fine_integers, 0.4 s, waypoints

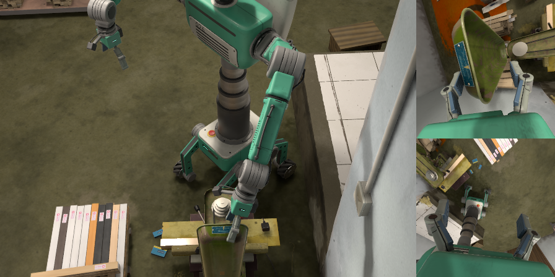R 507 -68 1137, 0 0 -100, 0 -100 0, 116. L 583 656 960, 47 4 -88, -59 -73 -34, 86. Base. Camera 1057 1236 2330, -37 -51 -77, -77 63 -5
50670,-6839,113736,31398,1,-43,11600,58282,65616,96028,-26659,10306,-6375,8619,0,0,0

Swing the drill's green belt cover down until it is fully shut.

50669,-6811,113735,31385,1,-27,11600,51976,57843,95417,-27467,10384,-5979,8600,-13,3,-1
